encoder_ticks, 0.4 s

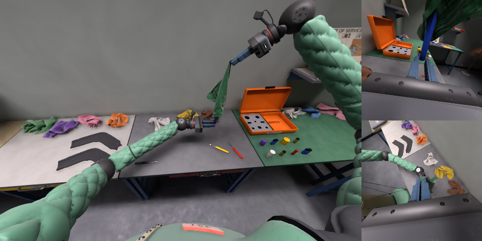R joints 60 62 -30 118 108 -83 -18, 673 -292 1398, 23 67 -71, 95 -32 0, 2. L joints 41 16 -64 92 124 -35 -79, 680 -271 1004, -10 -100 1, -100 10 0, 15. Torso joints 819. Base. Head -5 44. Camera 146 -13 1581, 71 -6 -70, -9 -100 0
2730,2752,1709,3390,3274,1109,1842,2,2510,2235,1323,3092,3462,1650,1145,15,819,0,0,2048,1991,2548

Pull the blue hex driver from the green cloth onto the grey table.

2714,2756,1709,3395,3268,1121,1835,4,2511,2236,1322,3091,3461,1650,1147,13,819,0,0,2048,1991,2548
